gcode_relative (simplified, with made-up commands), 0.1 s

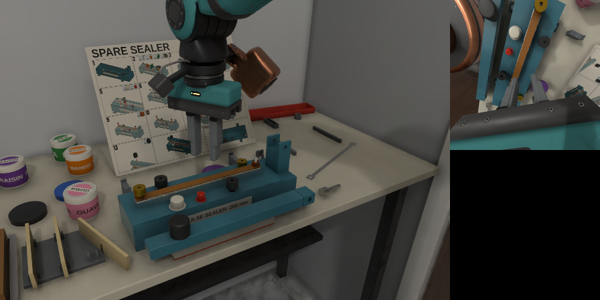R 560 200 110, 0 0 -100, 69 72 0, 26. Camera 33 313 379, 86 -24 -45, -27 -96 0

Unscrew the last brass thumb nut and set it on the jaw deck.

G91 G1 X-5.7 Y13.7 Z0.2 A0.2 B-0.1 C-10.2 S26.4
